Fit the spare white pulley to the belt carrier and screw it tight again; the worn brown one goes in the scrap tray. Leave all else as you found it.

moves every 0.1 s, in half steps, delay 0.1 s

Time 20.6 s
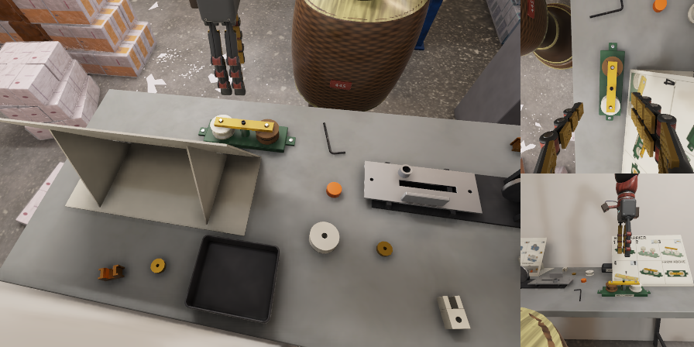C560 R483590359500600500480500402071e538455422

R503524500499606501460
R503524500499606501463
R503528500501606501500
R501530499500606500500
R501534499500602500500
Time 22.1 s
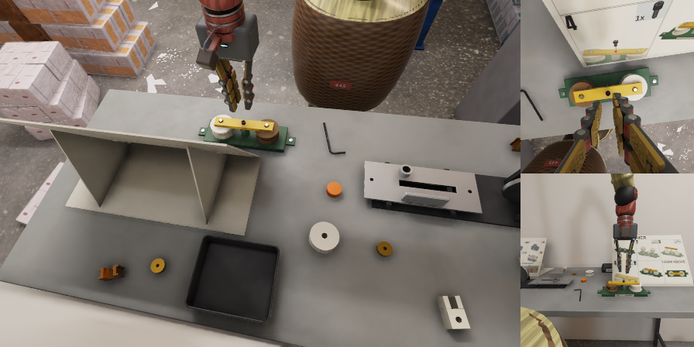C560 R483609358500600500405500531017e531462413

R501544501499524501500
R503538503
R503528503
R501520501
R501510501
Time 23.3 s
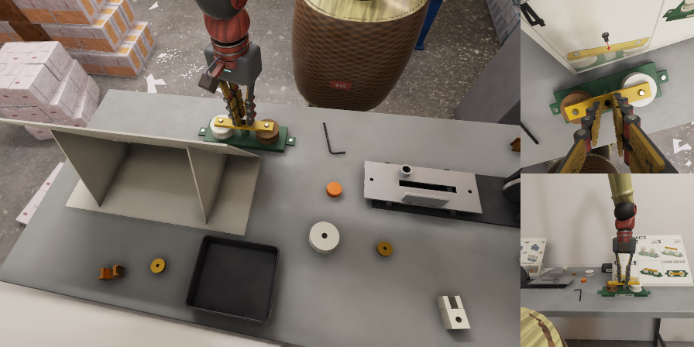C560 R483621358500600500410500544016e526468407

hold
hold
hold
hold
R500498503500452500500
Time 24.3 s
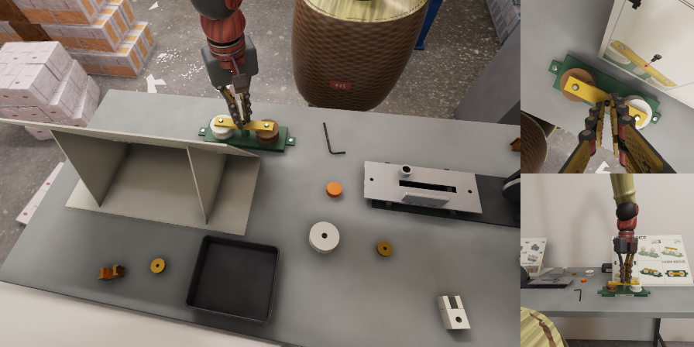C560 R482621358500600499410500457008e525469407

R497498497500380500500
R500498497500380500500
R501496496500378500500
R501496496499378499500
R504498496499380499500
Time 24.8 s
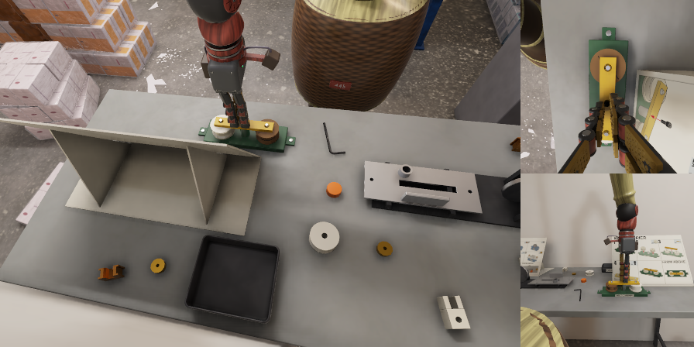C560 R481621357500600500487500401008e525469406

R504496496499380499500
R506496497500380500500
R507496498500380500500
R507496498499380499500
R508496500499380499500
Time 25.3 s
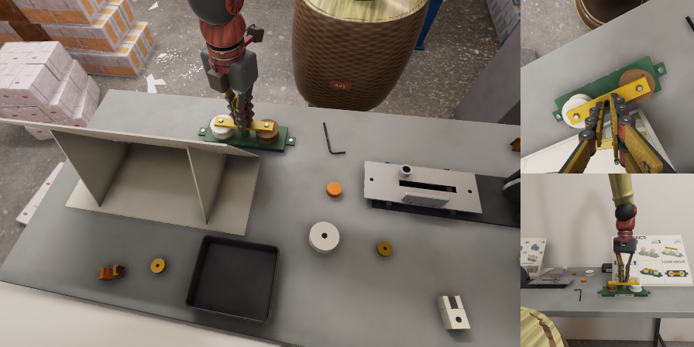C560 R481621356500600500583500444008e525469406

R510496501500380500500
R509498503500378500500
R509498506501378499500
R509498506501380499500
R507498507500380500500
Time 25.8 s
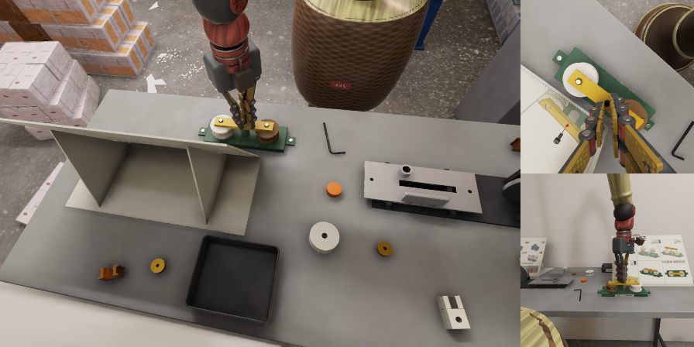C560 R483621356500600500581500559008e526469406

R506498508499380499500
R506498508500380497500
R503498508501380499500
R503498508500380500500
R500498508500388500500
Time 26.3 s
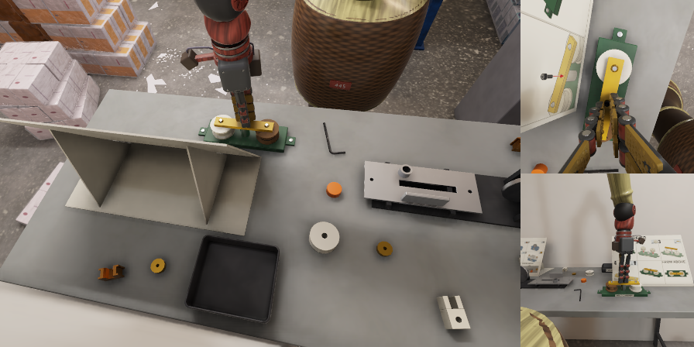C560 R484621357500600500495500600008e526469406

R502498507500428500500
R501498504500472500510
R503498503500496500508
hold
hold
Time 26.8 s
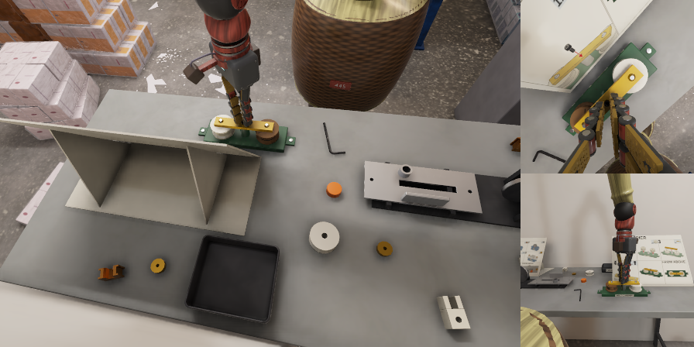C560 R484621358500600500444500583008e526468407

hold
R500496500500500500500
hold
hold
R501496501500508500500
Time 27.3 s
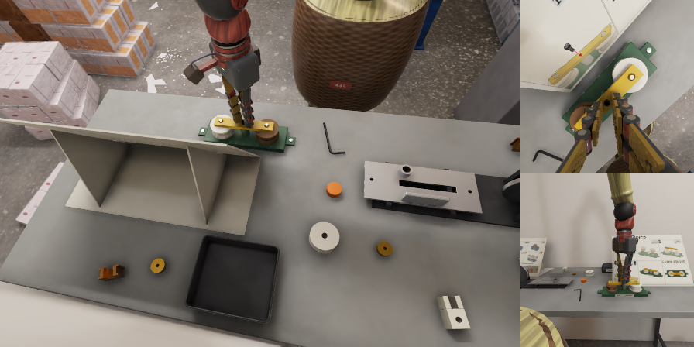C560 R484621358500600500444500583016e526468407

R503496500500548500500
R504498496501592501500
R503498494501614501500
R503496494499618501500
R500496497499620501500
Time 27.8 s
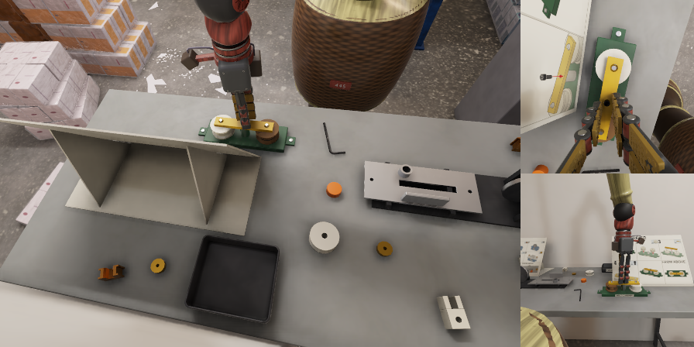C560 R484621357500600500507500600016e526469406

R500496497501620501500
R497496497501618501500
R496496496500618500500
R494496497500618500500
R494498500500618500500
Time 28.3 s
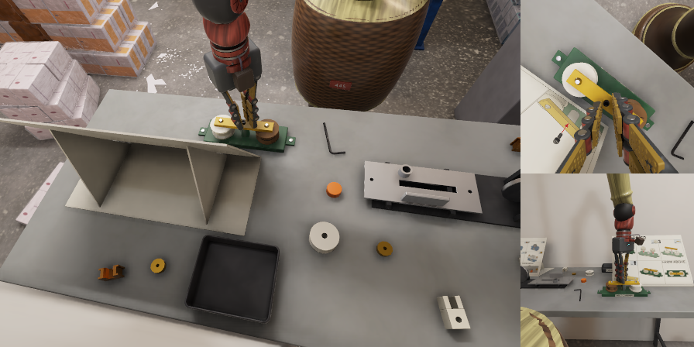C560 R483620355500600500592500540016e526469406

R496498501501618501500
R496496504501618501500
R496496504500618503500
R496496504499620501500
R497496506500620500500
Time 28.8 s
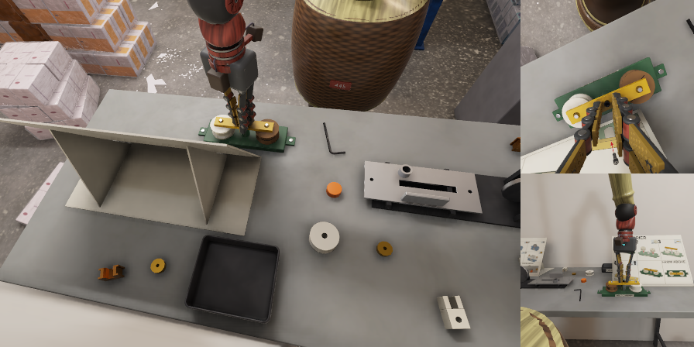C560 R481621356500600500578500437016e525469406

R499496507500618500500
R500498508501618501500
R502496507501618501500
R502496507500618500500
R504496507499618501500
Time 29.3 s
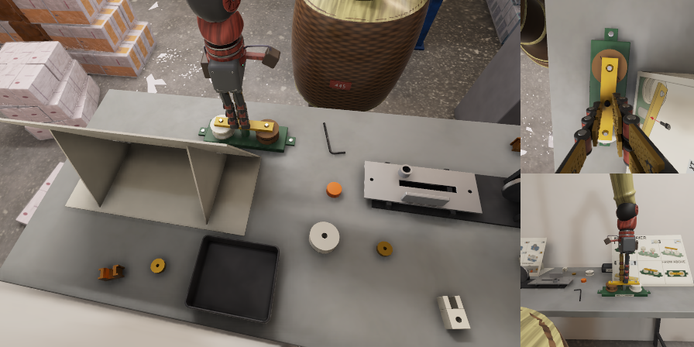C560 R481620357500600500480500402016e525469406

R506498508501618501500
R506496506501618501500
R507496504500620500500
R507496504499612501484
R506498503501570501500
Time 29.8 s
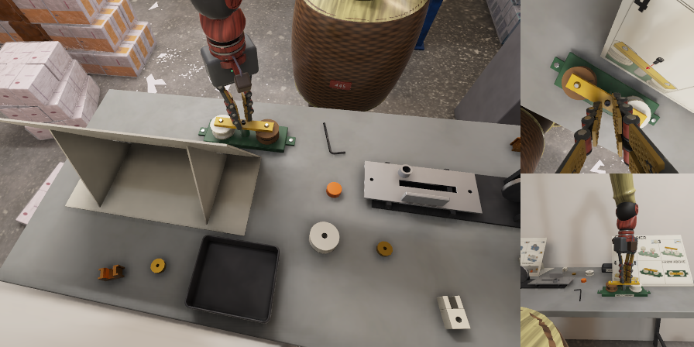C560 R482620358500600500404500472016e525469407

R504498501500526500500
R501496501500504500500
hold
hold
hold
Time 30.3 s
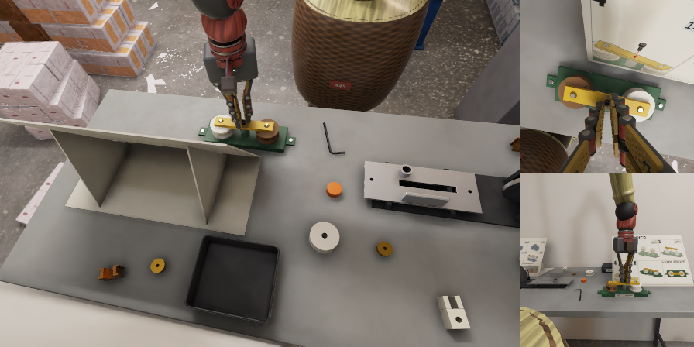C560 R482620358500600500400500493008e526469408

R503496503
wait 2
R500496503500452500500
R497496500500402500500
R497496500499382499500
R499496499499380499500
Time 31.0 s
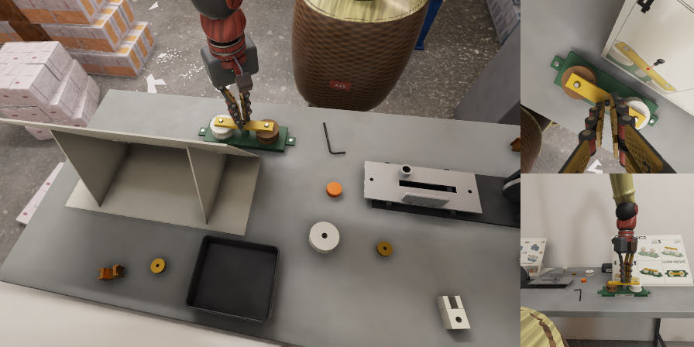C560 R482620358500600500413500450008e525469407

R499496499500382500500
R500496497500382500500
R501496496500380500500
R501496496500380500500
R504496496499380499500
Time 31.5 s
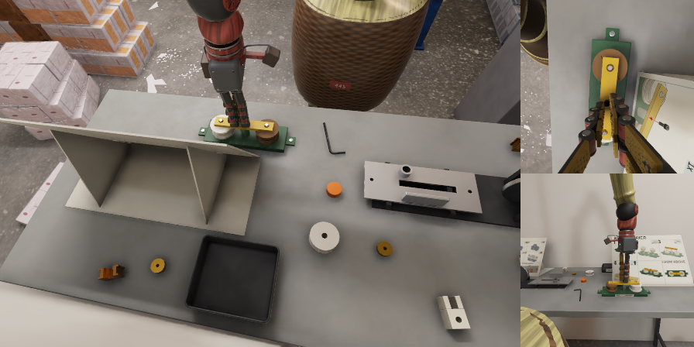C560 R481620357500600500504500400008e525469407

R506496497499382499500
R506496497500382500500
R507496498500382500500
R508496500501382499500
R508496500501382499500
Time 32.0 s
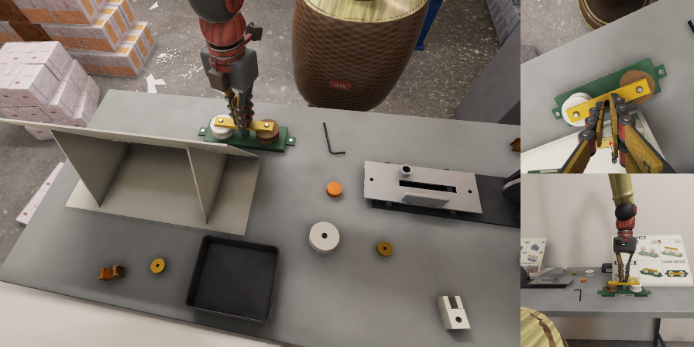C560 R482620356500600500585500448008e525469406

R509496503499380499500
R509496503499380499500
R509496506500382500500
R509496506501382499500
R507496507501382499500
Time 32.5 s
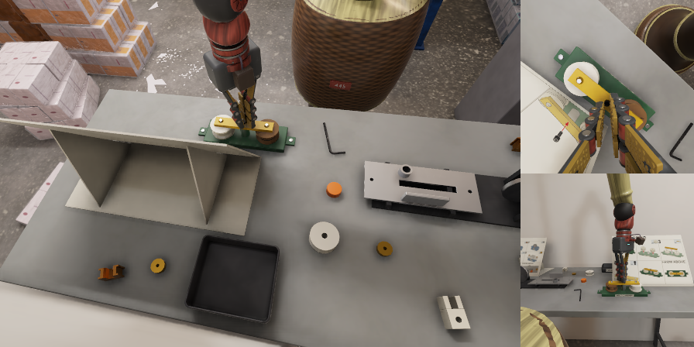C560 R483620356500600499579501561008e526469406

R506496508500382500500
R506496508500382500500
R503496508500382500500
R503496508501382499500
R500496508501390499500
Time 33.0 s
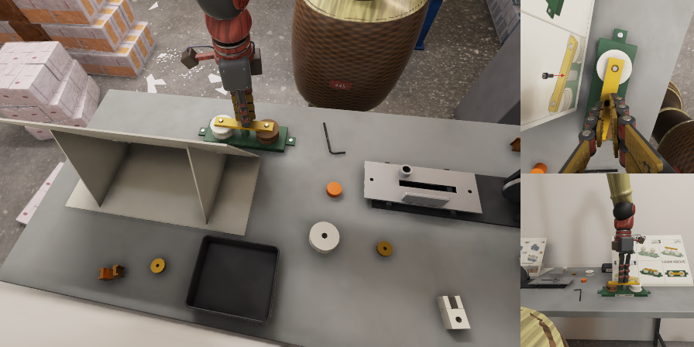C560 R484620357500600500494500600008e527468407

R502496507500430500500
R501496504500472500510
R503496503500496500508
hold
hold
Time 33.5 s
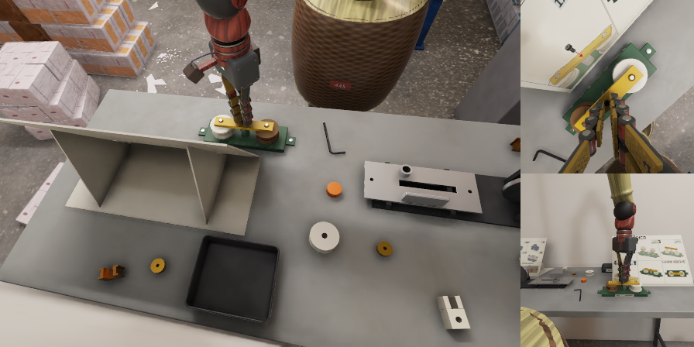C560 R484620358500600500444500583008e527468408

hold
R501496501500500500500
R500498500500508500500
R501498499500548500500
R504498496500592500500
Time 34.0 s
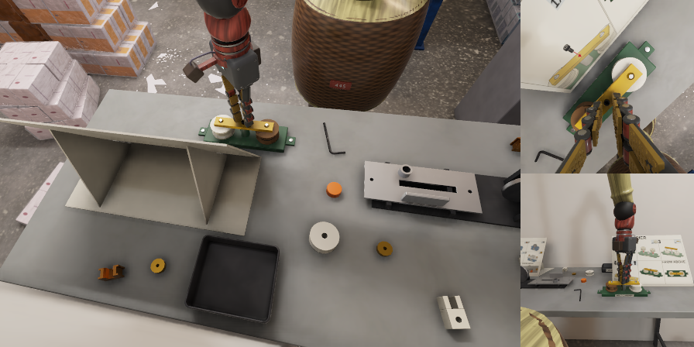C560 R484620358500600500449500586016e527468408

R504496496501614501500
R501496496501618501500
R500496494500618500500
R499498496499620501500
R496498496501620501500
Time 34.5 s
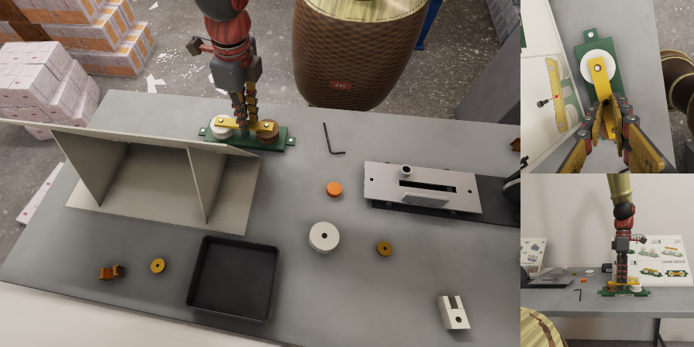C560 R484620356500600500539500592016e526469407

R497498497501618501500
R496496499500618500500
R496496501500618500500
R494496503501618501500
R496498501501618501500
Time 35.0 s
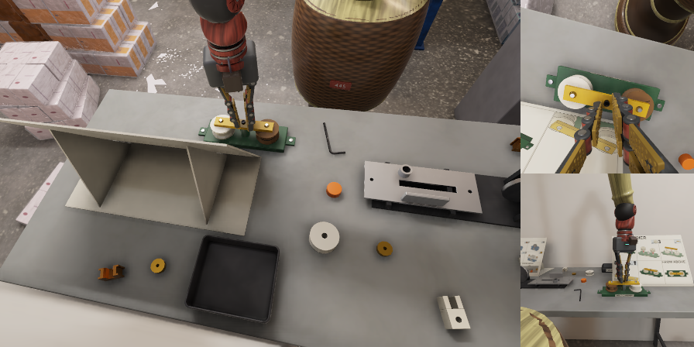C560 R482620355500600500600500497016e526469406

R497498503499618501500
R496496504499620501500
R496496507501620501500
R499498507501618501500
R500498508500618500500
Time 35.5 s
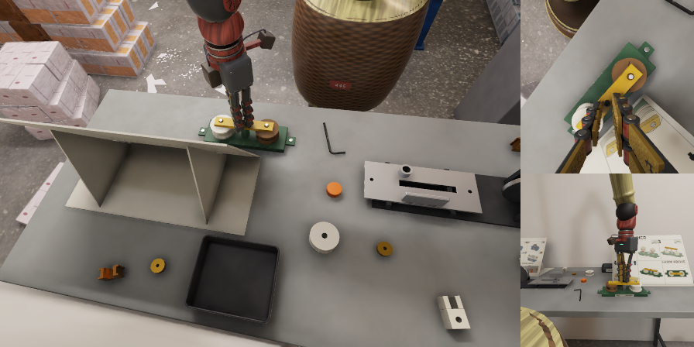C560 R481620356500600500543500410016e525469406

R502496507500618500500
R503496508500618500500
R504498507501618501500
R504498507501618501500
R507498507501618501500
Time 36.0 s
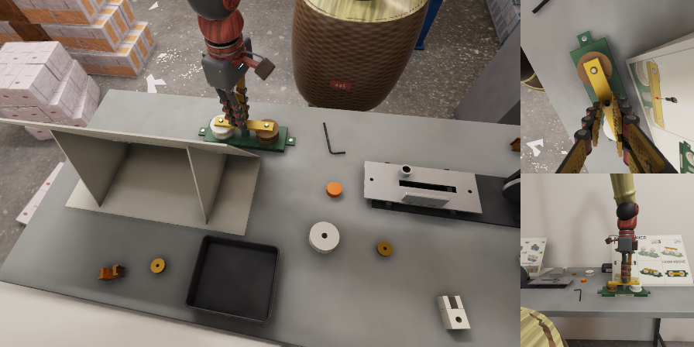C560 R481620358500600500441500420016e525469407

R509496506499620501500
R507496504499612501484
R506496503500570500500
R501498501500526500500
hold
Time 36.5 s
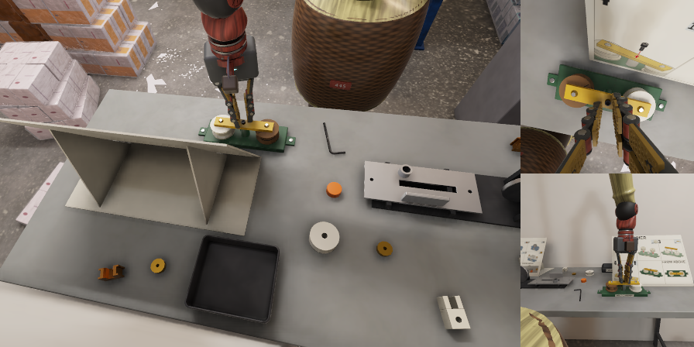C560 R483620359500600500400500493015e526469408

R501496501
hold
hold
hold
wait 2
R500496500500452500500
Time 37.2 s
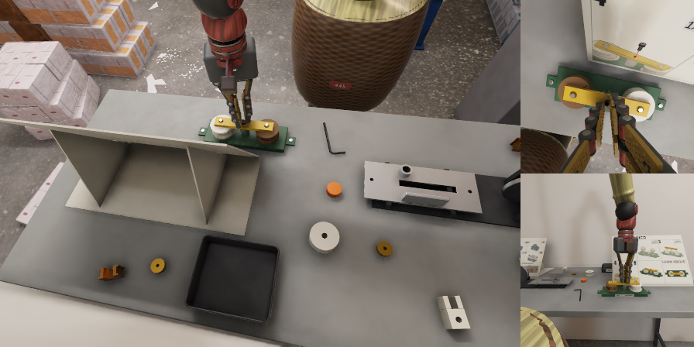C560 R482620358500600500400500493008e526469408

R497496500500402500500
R497496500500382500500
R497496497500382500500
R499496496500382500500
R500496497499382499500
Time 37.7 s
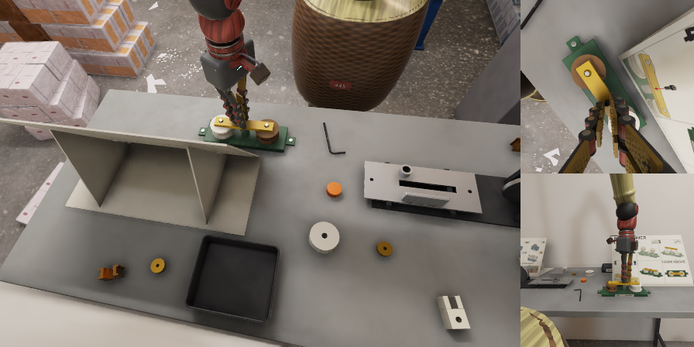C560 R481620358500600500443500418008e525469407

R501496496499382499500
R501496496499382499500
R504496496500380500500
R506496497500382500500
R506496497500382500500
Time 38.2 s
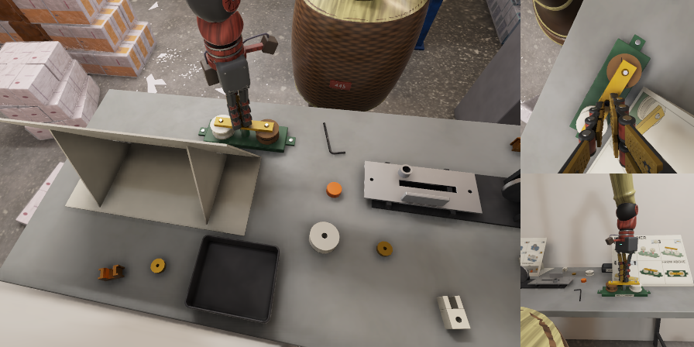C560 R481620356500600500546500411008e525469407

R507496498500382497500
R508496500500380497500
R508496500500380500500
R509496503500382500500
R509496503499382499500
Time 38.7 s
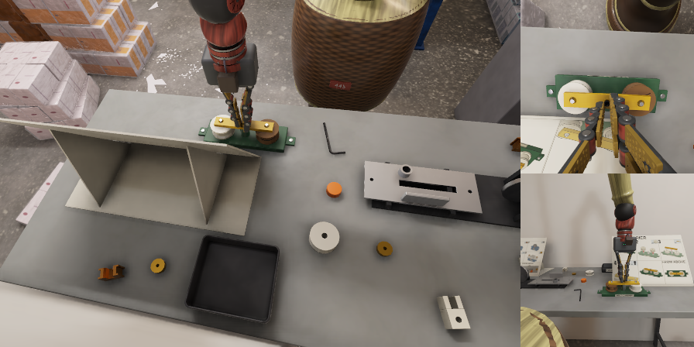C560 R482620355500600500600500500008e526469406

R509496506500382497500
R507498507500382500500
R507498507500382500500
R506498508500382500500
R503498508501382499500
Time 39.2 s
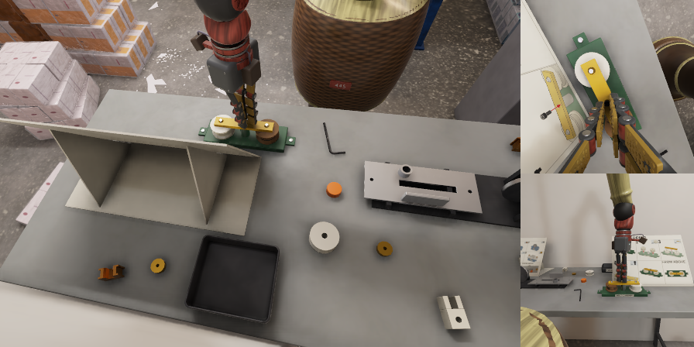C560 R484620356500600500556500583008e527469407

R503498508501380499500
R502498510500380500500
R500498508499390499500
R500498506500430500500
R501498504500474500510
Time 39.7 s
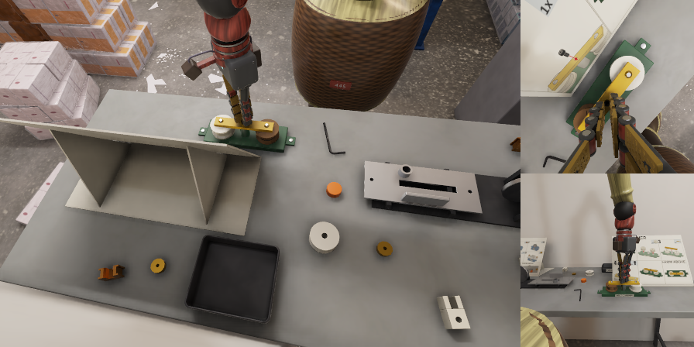C560 R484620358500600499448501585008e527468408

R503498503500496500508
hold
hold
hold
hold
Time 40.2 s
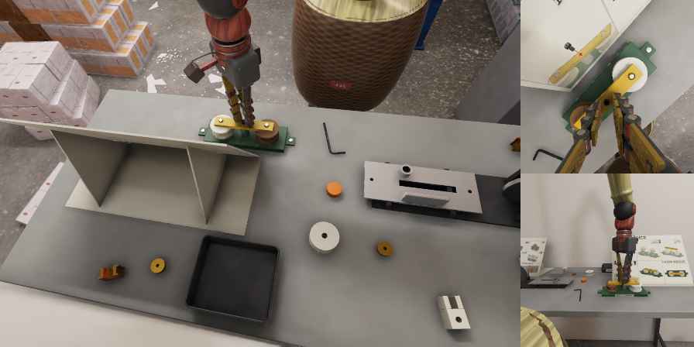C560 R484620358500600500444500583017e527468408

R500496500500508500500
R501496499500548500500
R503496497501592501500
R503496494501614501500
R503496494500618500500
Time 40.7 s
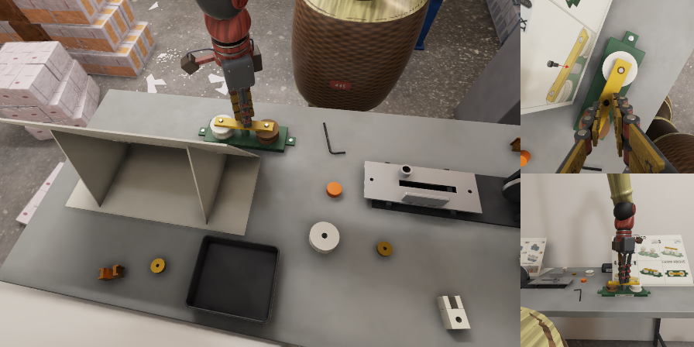C560 R484620357500600500475500597016e527469407

R500498494500620500500
R499498496501620501500
R497498497501618501500
R496496499500618503500
R496496499499618501500
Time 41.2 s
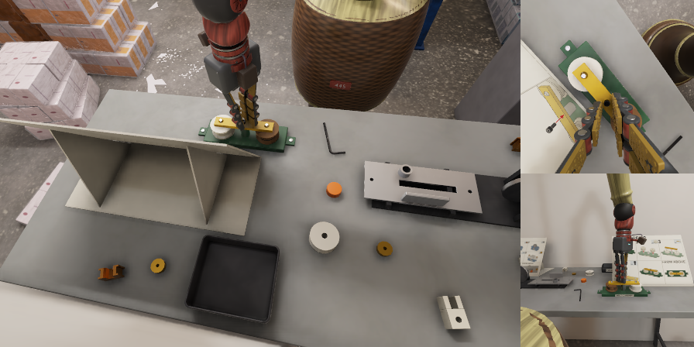C560 R483620356500600500581500559016e526469406

R497496500500618500500
R496498501500620500500
R494498503501620501500
R496498504501618501500
R497496506500618500500
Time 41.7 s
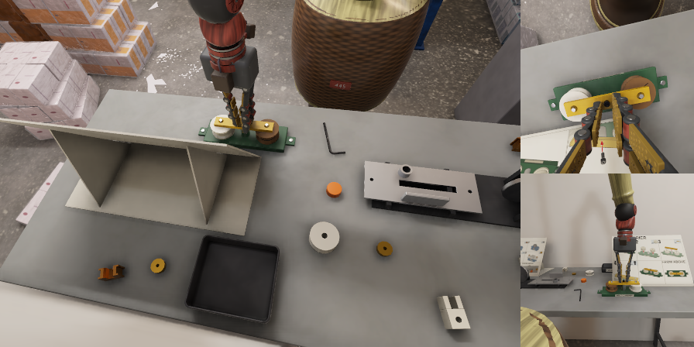C560 R482620356500600500589500455016e526470406

R497496506500618500500
R499498507500618500500
R499498507501618501500
R500498508501618501500
R503496508500618503500
